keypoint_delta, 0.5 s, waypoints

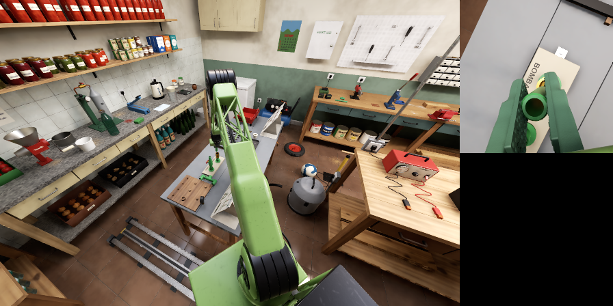R -120 854 1031, -12 87 48, 97 0 24, 18. Base. Camera 1041, 0 67 74, 100 0 0

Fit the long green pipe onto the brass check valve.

R504520506518500503483500494 B500500500
